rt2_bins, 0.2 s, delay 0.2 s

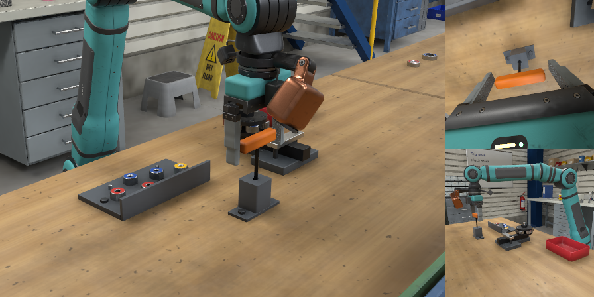R 792 -177 113, 0 0 -100, -5 100 0, 106. Camera 1378 -882 483, -63 68 -38, 73 69 1

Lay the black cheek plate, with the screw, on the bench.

0 127 129 148 127 127 128 20
